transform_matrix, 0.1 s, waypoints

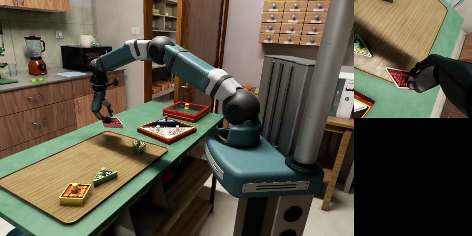R 526 -434 121, -45 -40 -80, 63 50 -60, 6, tips 16 36 124, 22 61 125, 4 53 125. Base. Camera 354 680 519, -13 -93 -34, -99 12 4
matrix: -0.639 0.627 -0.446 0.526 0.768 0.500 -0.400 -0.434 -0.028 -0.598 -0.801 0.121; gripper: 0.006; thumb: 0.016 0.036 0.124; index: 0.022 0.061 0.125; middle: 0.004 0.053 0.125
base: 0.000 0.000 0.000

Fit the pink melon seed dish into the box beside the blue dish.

matrix: -0.530 0.696 -0.485 0.511 0.847 0.406 -0.343 -0.443 -0.041 -0.592 -0.805 0.123; gripper: 0.000; thumb: 0.016 0.047 0.121; index: 0.021 0.052 0.122; middle: 0.004 0.050 0.123
